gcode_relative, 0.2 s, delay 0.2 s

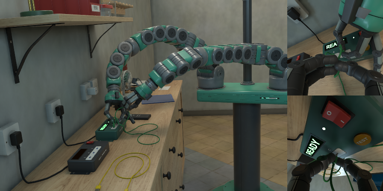R 809 -484 857, 52 27 -81, -73 63 -26, 42, tips 0 -8 143, 12 96 134, -12 6 145. L 806 -429 918, 40 -68 -62, -88 -9 -47, 0, tips 0 8 130, 12 -3 130, -12 -2 132. Camera 1986 240 1279, -88 -42 -22, -42 91 -8

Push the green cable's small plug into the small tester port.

T1 G91 G1 X0.0 Y0.0 Z0.0 A0.0 B0.0 C0.0 S26.8
